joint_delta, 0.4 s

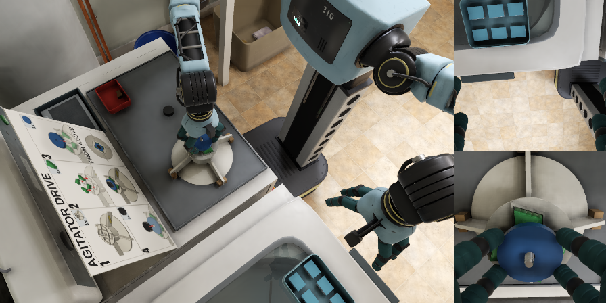R joints 89 1 -90 72 89 -90 -114, 476 64 123, 0 0 -100, -100 -8 0, 42, tips 19 -29 131, 19 29 131, -19 29 131, -19 -30 131. L joints 24 114 -8 107 -63 99 -78, 349 451 300, 0 0 -100, 0 -100 0, 112, tips 19 66 131, 19 -66 131, -19 -66 131, -19 66 131. Torso joints 755. Base. Camera 648 421 882, -25 -35 -90, -86 51 4

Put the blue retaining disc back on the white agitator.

R502503502503501498499503t500498500i500502500m500502500r500498500 L499500501500500500500500 B500500500
